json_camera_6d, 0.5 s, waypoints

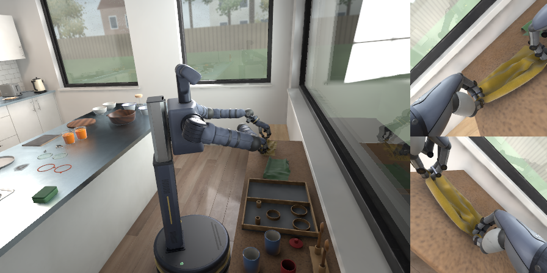R 385 105 1690, 19 91 36, 98 -15 -13, 0, tips 16 42 122, 23 56 125, 6 56 124, -10 41 63, -21 39 57. L 451 11 1854, 19 93 31, -90 3 44, 0, tips 16 -43 122, 24 -56 124, 6 -55 124, -10 -43 56, -22 -42 51. Base. Camera 768, -7 -93 -37
{"right": {"position": [0.385, 0.105, 1.690], "rotation": [0.065, -0.377, 0.924, 0.980, -0.151, -0.130], "gripper": 0.000, "thumb": [0.016, 0.042, 0.122], "index": [0.023, 0.056, 0.125], "middle": [0.006, 0.056, 0.124], "ring": [-0.010, 0.041, 0.063], "little": [-0.021, 0.039, 0.057]}, "left": {"position": [0.451, 0.011, 1.854], "rotation": [-0.400, 0.364, -0.841, -0.897, 0.032, 0.440], "gripper": 0.000, "thumb": [0.016, -0.043, 0.122], "index": [0.024, -0.056, 0.124], "middle": [0.006, -0.055, 0.124], "ring": [-0.010, -0.043, 0.056], "little": [-0.022, -0.042, 0.051]}, "base": [0.000, 0.000, 0.000]}

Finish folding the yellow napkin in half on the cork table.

{"right": {"position": [0.385, 0.098, 1.687], "rotation": [0.065, -0.375, 0.925, 0.977, -0.164, -0.135], "gripper": 0.000, "thumb": [0.016, 0.048, 0.120], "index": [0.023, 0.053, 0.124], "middle": [0.006, 0.054, 0.123], "ring": [-0.010, 0.041, 0.059], "little": [-0.021, 0.040, 0.053]}, "left": {"position": [0.451, 0.011, 1.854], "rotation": [-0.400, 0.364, -0.841, -0.897, 0.032, 0.440], "gripper": 0.000, "thumb": [0.016, -0.048, 0.121], "index": [0.023, -0.052, 0.123], "middle": [0.006, -0.052, 0.123], "ring": [-0.011, -0.042, 0.056], "little": [-0.021, -0.041, 0.051]}, "base": [0.000, 0.000, 0.000]}
